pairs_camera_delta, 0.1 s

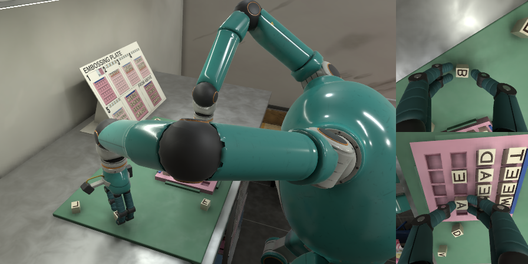R 8 95 1000, -5 86 50, -94 -21 25, 19, tips 0 -19 145, 12 17 147, -12 17 147. L -207 208 798, -6 86 50, -61 -43 66, 33, tips 0 25 145, 12 -24 147, -12 -25 147. Base. Camera 635, 6 -86 -51

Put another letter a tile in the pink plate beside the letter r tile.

R: position x=+0 y=+2 z=+1 rotation rx=+0.0 ry=+0.0 rz=+0.1 grip=-14 thumb thumb_x=+0 thumb_y=+11 thumb_z=-4 index index_x=+0 index_y=-8 index_z=-3 middle middle_x=+0 middle_y=-8 middle_z=-3 | L: position x=+0 y=+1 z=+1 grip=+1 thumb thumb_x=+0 thumb_y=+0 thumb_z=+0 index index_x=+0 index_y=+0 index_z=-1 middle middle_x=+0 middle_y=+0 middle_z=+0
